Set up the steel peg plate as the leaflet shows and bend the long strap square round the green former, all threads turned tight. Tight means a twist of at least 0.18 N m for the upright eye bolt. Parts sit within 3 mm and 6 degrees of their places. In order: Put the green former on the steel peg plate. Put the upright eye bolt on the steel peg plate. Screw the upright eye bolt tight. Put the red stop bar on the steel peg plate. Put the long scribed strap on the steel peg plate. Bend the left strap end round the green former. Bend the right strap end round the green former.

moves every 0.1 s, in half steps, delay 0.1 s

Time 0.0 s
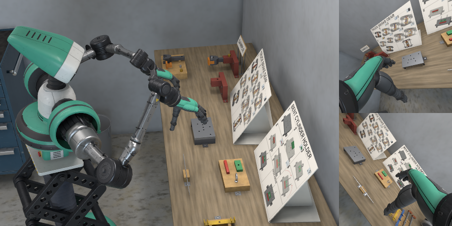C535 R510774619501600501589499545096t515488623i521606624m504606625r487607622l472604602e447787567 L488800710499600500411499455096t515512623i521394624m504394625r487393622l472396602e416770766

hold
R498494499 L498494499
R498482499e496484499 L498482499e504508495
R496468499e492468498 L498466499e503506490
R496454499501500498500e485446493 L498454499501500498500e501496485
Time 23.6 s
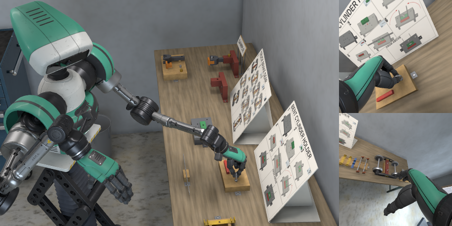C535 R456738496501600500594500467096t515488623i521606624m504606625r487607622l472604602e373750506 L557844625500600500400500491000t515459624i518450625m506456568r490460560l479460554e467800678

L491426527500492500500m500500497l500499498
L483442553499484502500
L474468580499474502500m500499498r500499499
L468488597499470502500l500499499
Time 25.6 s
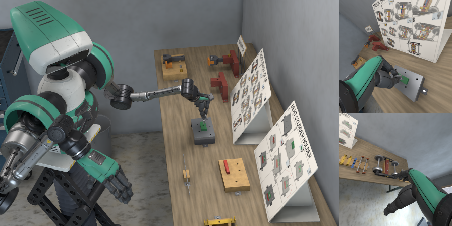C535 R456738496501600500594499467096t515488623i521606624m504606625r487607622l472604602e373749506 L528830710501600500447500415000t515459624i518449625m506455563r489457556l478458551e438807717

L494506517
L498502506
hold
hold
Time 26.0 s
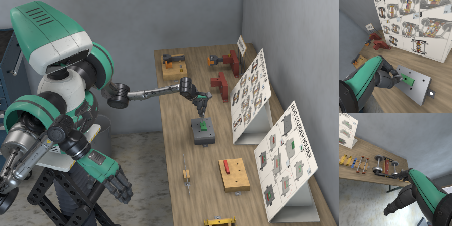C535 R456738496501600500594499467096t515488623i521606624m504606625r487607622l472604602e373749506 L527831715501600500447500415000t515459624i518449625m506455563r489457556l478458551e435807719

hold
hold
hold
hold
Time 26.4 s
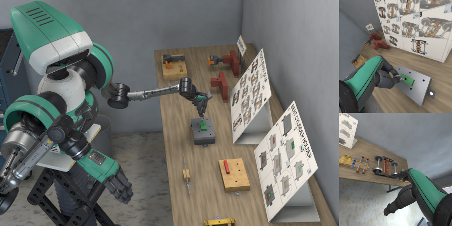C535 R456738496501600500594499467096t515488623i521606624m504606625r487607622l472604602e373749506 L527831715500600500448500415000t515459624i518449625m506455563r489457556l478458551e435807719

hold
hold
hold
hold
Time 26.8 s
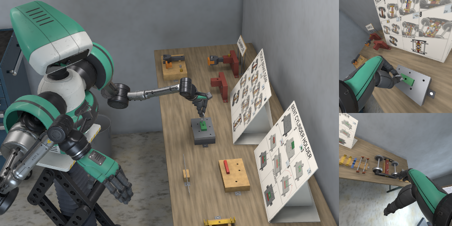C535 R456738496501600500594499467096t515488623i521606624m504606625r487607622l472604602e373749506 L527832715500600500447500415000t515459624i518449625m506455563r489457556l478458551e435807719

hold
hold
L503500499
L506502496
L509504492
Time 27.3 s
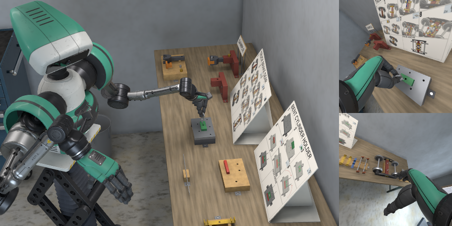C535 R456738496501600500594499467096t515488623i521606624m504606625r487607622l472604602e373749506 L527832715500600500447500415000t515459624i518449625m506455563r489457556l478458551e435807719

L506504494
L503506497
L499508502
L498510506
